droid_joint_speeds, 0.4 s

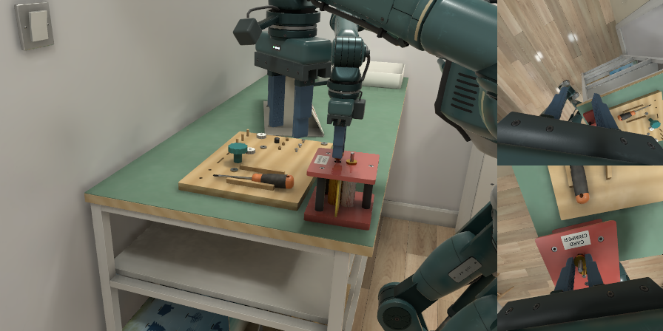R joints 105 16 -101 111 -79 79 98, 349 1 943, 0 0 -100, -10 -100 0, 21. L joints 130 63 -109 98 -69 105 78, 423 345 1105, 0 -1 -100, 69 -73 0, 46. Torso joints 356. Base. Camera 351 989 1310, 18 -90 -39, -98 -20 1

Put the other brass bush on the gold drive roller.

[-0.04, -0.01, -0.04, 0.01, -0.05, -0.04, 0.02, 0.87, 0.00, 0.00, 0.00, 0.00, 0.00, 0.00, 0.00, 0.58, 0.000, 0.000, 0.000, 0.000]
